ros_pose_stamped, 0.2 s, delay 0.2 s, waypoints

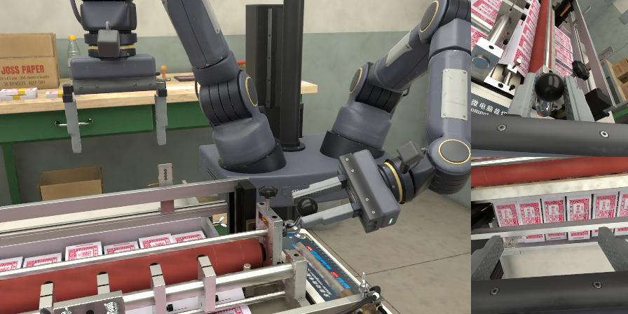R 383 -471 249, 0 0 -100, 0 -100 0, 110. L 498 -223 151, -19 -95 -25, -82 1 58, 31. Camera 1033 -507 427, -90 30 -31, 32 95 -1
right_pose: {position: {x: 0.3832, y: -0.4713, z: 0.2493}, orientation: {x: 1.000, y: -0.001, z: 0.000, w: 0.000}}
right_gripper: {position: 0.1100}
left_pose: {position: {x: 0.4985, y: -0.2229, z: 0.1512}, orientation: {x: 0.669, y: -0.424, z: 0.220, w: 0.570}}
left_gripper: {position: 0.0311}

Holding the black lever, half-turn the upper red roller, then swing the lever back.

right_pose: {position: {x: 0.3853, y: -0.4720, z: 0.2493}, orientation: {x: 1.000, y: 0.000, z: 0.000, w: -0.001}}
left_pose: {position: {x: 0.5021, y: -0.2234, z: 0.1500}, orientation: {x: 0.672, y: -0.419, z: 0.221, w: 0.570}}
left_gripper: {position: 0.0006}
